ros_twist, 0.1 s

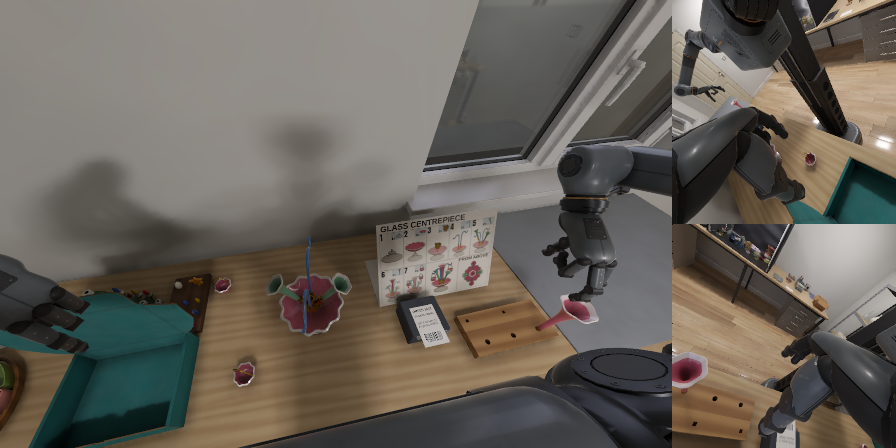R 293 -537 363, -5 -1 -100, -97 22 4, 94, tips 17 -8 123, 29 102 125, 6 102 124, -13 40 66. L 320 386 416, -1 0 -100, 46 89 0, 47, tips 17 -3 124, 27 -89 125, 6 -44 75, -13 -40 66. Base. Head -10 48. Camera 128 -14 798, 66 -12 -74, -18 -98 0

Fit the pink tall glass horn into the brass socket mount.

right_twist: {linear: {x: -0.057, y: -0.247, z: -0.108}, angular: {x: 0.01, y: 0.17, z: 0.44}}
right_gripper: {position: 0.094}
right_thumb: {thumb_x: 0.000, thumb_y: 0.000, thumb_z: 0.000}
right_index: {index_x: 0.000, index_y: 0.000, index_z: 0.000}
right_middle: {middle_x: 0.000, middle_y: 0.000, middle_z: 0.000}
right_ring: {ring_x: 0.000, ring_y: 0.000, ring_z: 0.000}
left_twist: {linear: {x: 0.000, y: 0.000, z: 0.000}, angular: {x: 0.00, y: 0.00, z: 0.00}}
left_gripper: {position: 0.047}
left_thumb: {thumb_x: 0.000, thumb_y: 0.000, thumb_z: 0.000}
left_index: {index_x: 0.000, index_y: 0.000, index_z: 0.000}
left_middle: {middle_x: 0.000, middle_y: 0.000, middle_z: 0.000}
left_ring: {ring_x: 0.000, ring_y: 0.000, ring_z: 0.000}
cmd_vel: {linear: {x: 0.000, y: 0.000}, angular: {z: 0.00}}
head: {pan: 0.00, tilt: 0.00}
